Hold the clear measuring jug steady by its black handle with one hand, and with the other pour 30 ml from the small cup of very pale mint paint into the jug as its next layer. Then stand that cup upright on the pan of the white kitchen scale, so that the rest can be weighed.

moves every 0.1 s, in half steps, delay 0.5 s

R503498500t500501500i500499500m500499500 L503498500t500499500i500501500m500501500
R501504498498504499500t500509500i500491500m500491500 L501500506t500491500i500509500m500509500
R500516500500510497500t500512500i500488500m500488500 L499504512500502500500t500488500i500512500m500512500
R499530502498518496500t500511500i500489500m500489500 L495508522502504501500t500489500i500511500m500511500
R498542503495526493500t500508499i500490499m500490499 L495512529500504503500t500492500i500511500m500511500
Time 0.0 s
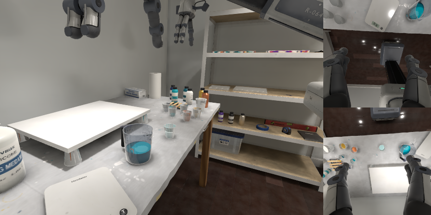C516 R521482434499600500453500412126t500425646i512574647m488574647e542432423 L487492309500600500546500589126t500575645i512426647m488426647e509442307

R498552503493532492500t500507500i500489500m500489500 L493518538500504503500t500493500i500511500m500511500
R496558505492536491500t500506500i500489500m500489500 L490522545500506503500t500494500i500511500m500511500
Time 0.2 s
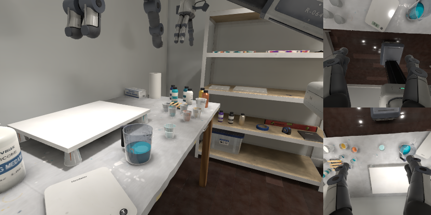C516 R521483434499600500453500412126t500428646i512571647m488571647e542432423 L487492309500600500546500589126t500573646i512429647m488429647e509442307

R496560505490536490500t500506500i500489500m500489500 L488524551503508502500t500494500i500511500m500511500
R496558505490536490500t500507500i500496500m500496500 L487526556503508502500t500494500i500511500m500511500
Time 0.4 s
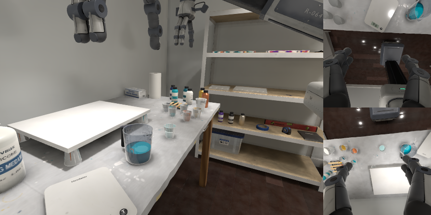C516 R521486434501600500448500415109t500436646i512562647m488562647e541435423 L486493311500600500547500588109t500564646i512437647m488437647e509443308

R499558504489536491500t500508500i500496500m500496500 L487528556503508502500t500493500i500511500m500511500
R499556504489538491500i500500499m500500499 L485528557502508504500t500492500i500511500m500511500
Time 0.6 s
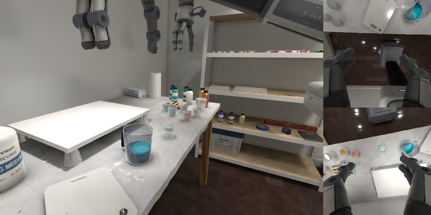C516 R521491434504600497439500421098t500441646i512556647m488556647e539439425 L485495315499600500548500587099t500560646i512444647m488444647e509444311

R499556504488538493500i500493500m500493500 L487528559502508504500t500491500i500510500m500510500
R498554503488536493500t500500499i500498500m500498500 L487530559502508504500t500491500i500505500m500505500
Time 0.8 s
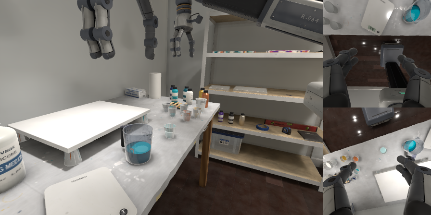C516 R520497435506600493429500430088t500444646i512550647m488550647e537445427 L484498320498600501551500586089t500556646i512450647m488450647e508446315

R499554504485536493500t500500499i500498500m500498500 L487528559503508505500t500491500i500504500m500504500
R499552504484534495500t500511500i500492500m500492500 L487528559505508504500t500491500
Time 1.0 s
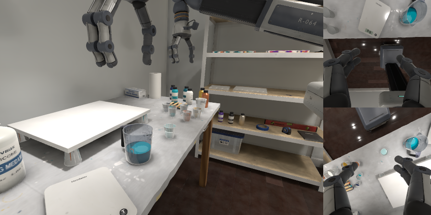C516 R520504435509599488421500439082t500449646i512547647m488547647e536450430 L482501326498600502553500585078t500552646i512457647m488457647e506449320

R502548504482534496500t500503500i500501500m500501500 L485528557503508502500t500498499i500504499m500504499
R502546504481534495500 L485528557503508502500t500489498i500511498m500511498
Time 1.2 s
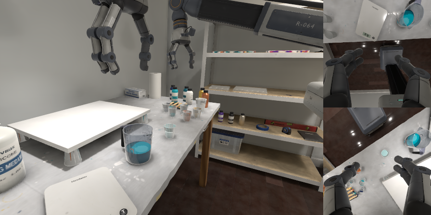C516 R519510435510598483413500451077t500451646i512546646m488546646e535455433 L480504332496600502556500583067t500547646i512463647m488463647e505451324

R502544504481534495500 L485528557502508504500t500497499i500502499m500502499
R502542504480534497500t500498500 L487528559502508504500t500489498i500505499m500505499
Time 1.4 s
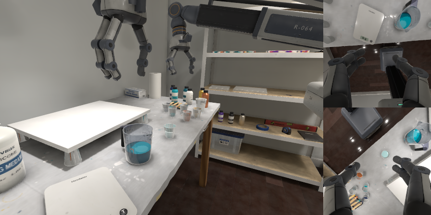C516 R519515436510597477408500462076t500451645i512544647m488544647e534461437 L479507338495600503558500582060t500542646i512465647m488465647e505454329

R504540501478534498500 L487528559502508504500t500501501i500495501m500495501
R506538502477532500500 L487528559505506504500t500502501
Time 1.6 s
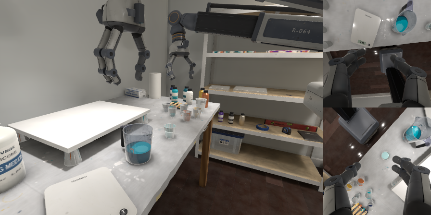C516 R519521436508595470404500473066t500457645i512540647m488540647e535466441 L477511344495600504560500580054t500538646i512467647m488467647e503456333

R505538504478532503500 L485528557505506504500
R505540504478532503500 L485528557503508502500
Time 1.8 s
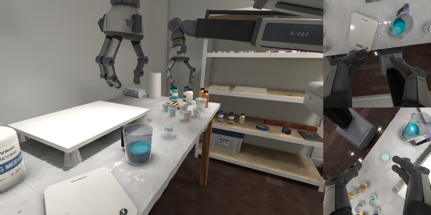C516 R519525436506592462401500485072t500455645i512544647m488544647e536472445 L475514350494600505562500578043t500533645i512472646m488472646e502459338

R504540501479534504500 L487528559503510502500
R504540501478534505500 L487528559503508502500i500499500m500499500
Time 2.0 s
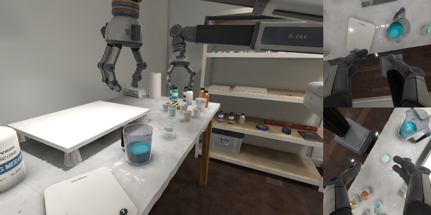C516 R519530436502589455400500497073t500454645i512544647m488544647e538477449 L474517356493600506565500576041t500530644i512472646m488472646e501461343

R506540502479534507500 L487528556503508502500
R504542501481532508500 L485528557503508502500
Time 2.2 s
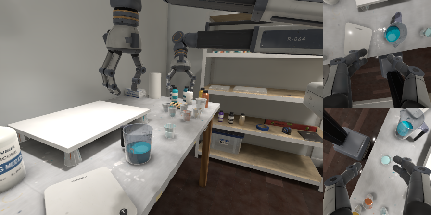C516 R519534437496585448400500508073t500454645i512544647m488544647e541482452 L472520362492599507566500575048t500533645i512468646m488468646e499464347

R504544501481534508500 L485530557505508504500
R504544501483534509500 L487534556505506504500
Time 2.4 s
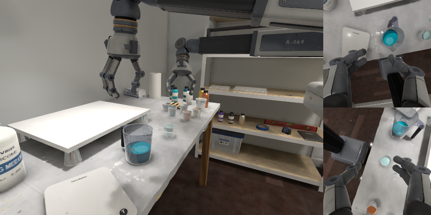C516 R519538437489581443402500520073t500454645i512544647m488544647e545488455 L470523369491599508569500573049t500534646i512468647m488468647e498467352

R504544501481534511500 L486536550502506504500
R506544499483534512500 L486542547500506503500
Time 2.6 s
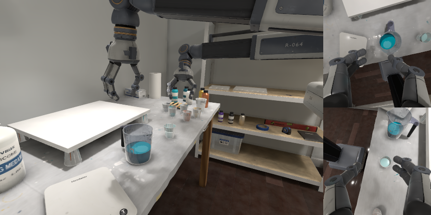C516 R519543437480576438405500532073t500454645i512544647m488544647e550494457 L469526375491599509571500571049t500534646i512467647m488467647e496469357

R504546501484534513500 L487546543503506502500
R503546500487534513500 L487550536
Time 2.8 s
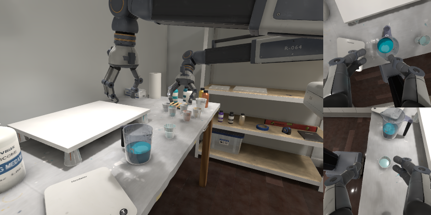C516 R519547437471571436409500542073t500454645i512544647m488544647e555500458 L467530381491599511573500569049t500534646i512467647m488467647e494472361

R503546500487534513500 L489548530502504501500
R504546498486534514500 L490546523
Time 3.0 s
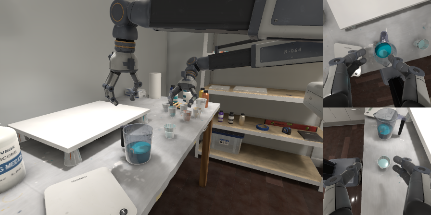C516 R519552437461566436415500553073t500454645i512545647m488544647e560507458 L466534386490599511574500567049t500534646i512467647m488467647e493476366

R506544499489534514500 L493540515
R504540498490530513500 L495534509502500501500
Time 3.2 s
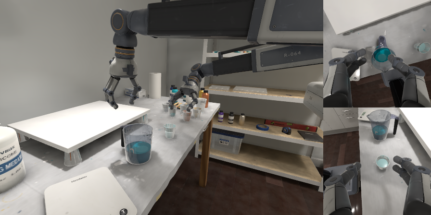C516 R519557438450560438422500563073t500454645i512545647m488545647e566514457 L464539391489599512575500566049t500534646i512467647m488467647e491480370

R502532497493524512500 L497526508
R501524498495518509500 L498520503
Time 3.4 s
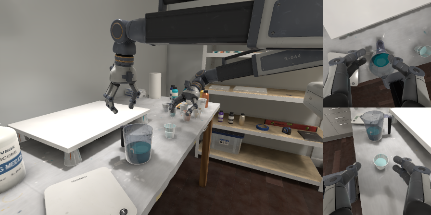C516 R519561438440555442430500571073t500454645i512545647m488545647e571520455 L463544394489599513576500565049t500534646i512467647m488467647e490484372

R503512500498512506500 L499512502
hold
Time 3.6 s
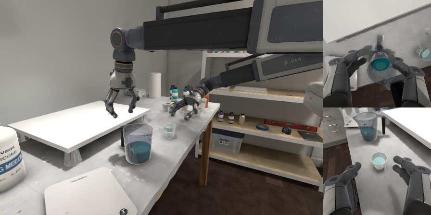C516 R519566438431549447439500579073t500454645i512545647m488545647e576527452 L462549396489599513577500564049t500534646i512467647m488467647e489488374

hold
hold
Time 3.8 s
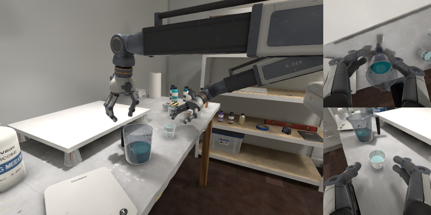C516 R519570438425545452446500584073t500454645i512545647m488545647e579532449 L461552397489599513577500564049t500534646i512467647m488467647e488491375

hold
hold
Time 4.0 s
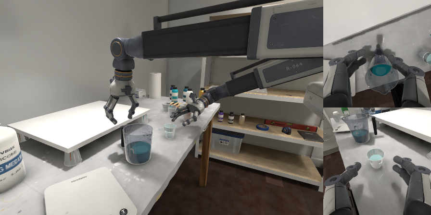C516 R519572438421542455450500587073t500454645i512545647m488545647e581534448 L461553397489599513577500564049t500534646i512467647m488467647e488492375

R501494496 L502494497
L502492497
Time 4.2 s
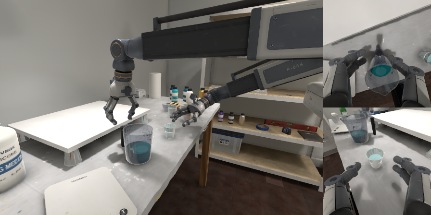C516 R519572438421542455451500587073t500454645i512545647m488545647e582535448 L461554397489599513577500564049t500534646i512467647m488467647e488493375

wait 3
R499502494 L506506499
R495508491 L509514502
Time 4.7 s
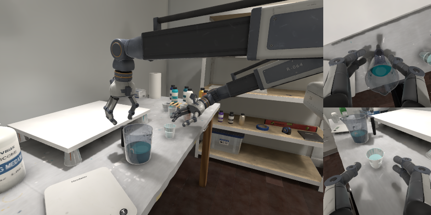C516 R519571438421542455451500587073t500454645i512545647m488545647e581534447 L461553397489598513577500564049t500534646i512467647m488467647e488492375

R488516483 L512526504
R483520479t500501500i500499500m500499500 L509536505
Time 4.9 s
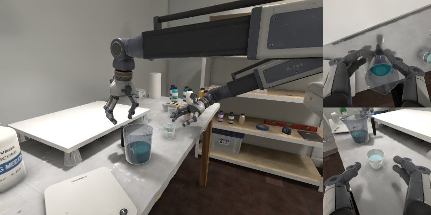C516 R519571438421542455451500587073t500454645i512545647m488545647e581534447 L461553397489598513577500564049t500534646i512467647m488467647e488492375

R479524478t500505500i500497500m500497500 L505546507t500496500i500503500m500503500
R474526482t500504500 L499548507
R472522483 L498544506t500495500i500505500m500505500
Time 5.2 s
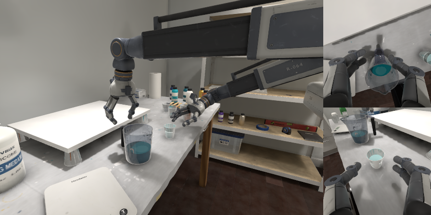C516 R519572437421542455451500587073t500454645i512545647m488545647e581535447 L461554397489599513577500564049t500534646i512467647m488467647e489493375

R477518484t500506500i500495500m500495500 L498538503t500498500i500501500m500501500
R484512488t500505500i500495500m500495500 L499526502t500495499i500504500m500504500
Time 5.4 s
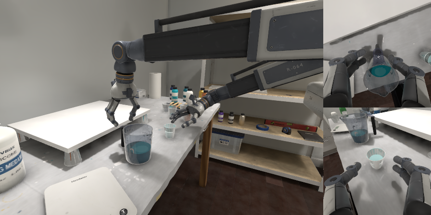C516 R517574436421542455451500587073t500454645i512545647m488545647e579537445 L462557398489598513577500564049t500534646i512467647m488467647e490497375

R489506491i500495500m500495500 L499518502t500499500i500501500m500501500
R495500496t500503500i500498500m500498500 Lt500496499i500503499m500503499
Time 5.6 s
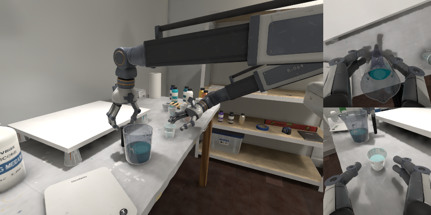C516 R515577434421542455451500587070t500457645i512543647m488543647e577539444 L462562399489599513577500564047t500532646i512468647m488468647e489501376

Rt500506499i500495499m500495499 Lt500499500i500503500m500503500
R501498498t500501500i500499500m500499500 Lt500498500i500502500m500502500
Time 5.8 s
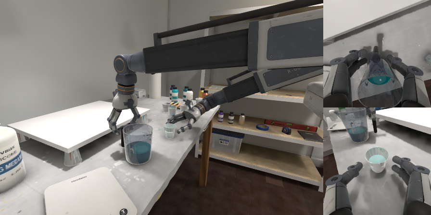C516 R512579432421542455451500587067t500458645i512542647m488542647e575541443 L462567399489599513577500564042t500530646i512470647m488470647e489505377

Rt500505500i500495500m500495500 Lt500498501i500502501m500502501
Rt500504501i500496501m500496501 L501498498t500496500i500504500m500504500
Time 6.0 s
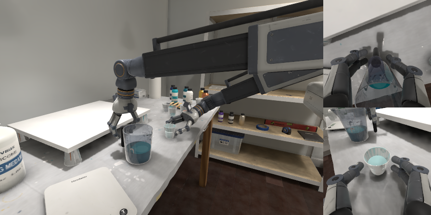C516 R510581431421542455451500587060t500462645i512539647m488539647e573542442 L462570400489599513577500564039t500528645i512472647m488472647e489507377

Ri500495500m500495500 Lt500496500i500505500m500505500
Rt500505500i500495500m500495500 Lt500495500i500505500m500505500
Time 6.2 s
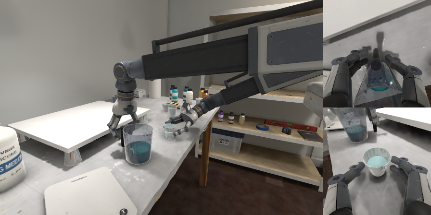C516 R509581431421542455451500587057t500463645i512537647m488537647e573542442 L461570400489599513577500564036t500527645i512473646m488473646e488507377

Rt500505500i500495500m500495500 Lt500495500i500505500m500505500
Rt500501500i500499500m500495500 Lt500495500i500505500m500505500
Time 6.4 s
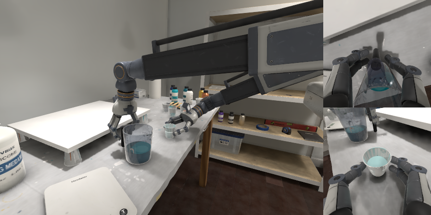C516 R509581431421542455451500587052t500466645i512535646m488535646e573543442 L462570400489599513577500564034t500525645i512474646m488474646e489507377

Rm500495500 Lt500495500i500505500m500505500
Rt500503499i500498499m500499499 Lt500495500i500505500m500505500
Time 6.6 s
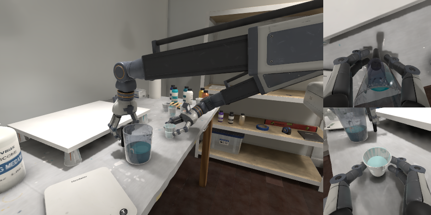C516 R509581431421542455451500587046t500469646i512532647m488532647e573543442 L461570400489599513577500564029t500523645i512477647m488477647e489507377

Rt500507498i500495499m500498499 Lt500495500i500505500m500505500
Rt500511498i500493499m500496499 Lt500495500i500505500m500505500
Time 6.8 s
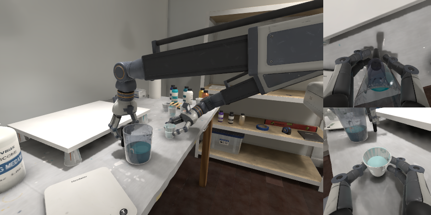C516 R509581431421542455451500587043t500470646i512531647m488529647e573543442 L461570400489598513577500564023t500520645i512480647m488480647e488507377

Rt500511498i500492499m500494499 Lt500501500i500505500m500505500
Lt500498499i500502499m500501499
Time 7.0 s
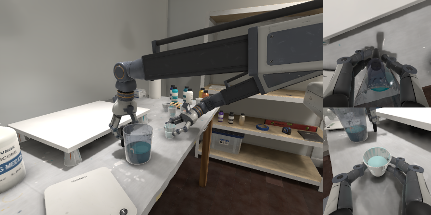C516 R509581431421542455451500587043t500470646i512531647m488528647e573543442 L461571400489599513577500564017t500517645i512483647m488483647e488507377

Ri500491498m500493498 Lt500495497i500503498m500503498
Lt500490496i500505497m500505497
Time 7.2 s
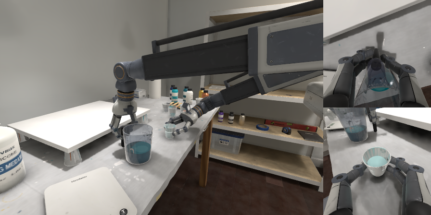C516 R509581431421542455451500587042t500471646i512531647m488528646e573543442 L461571400489599513577500564012t500515646i512485647m488485647e489507377

Lt500490496
Li500506498
Lt500492497m500506498
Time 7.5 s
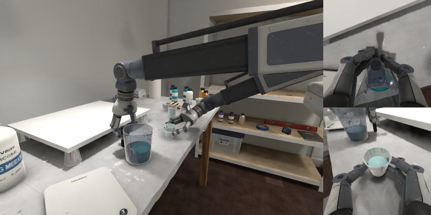C516 R509581431421542455451500587039t500473646i512531647m488528646e573543442 L461570400489599513577500564010t500515646i512487647m488487647e488507377

hold
hold
R501480498
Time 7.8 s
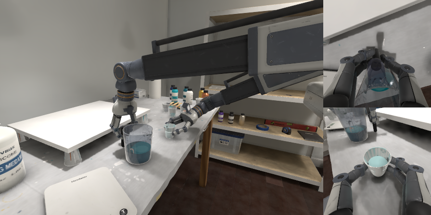C516 R509581431421542455451500587039t500473646i512530646m488527646e573543442 L461571400489599513577500564009t500513645i512487646m488487646e489507377

R501462498498500499500
R501442496
R501430493500500500500
R498414486
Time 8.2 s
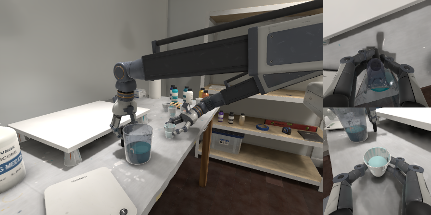C516 R509581431421542455451500587039t500473646i512530646m488527646e573543442 L461571400489599513577500564008t500513645i512487646m488487646e489507377

R495408478500502500500
R486418456500506500500
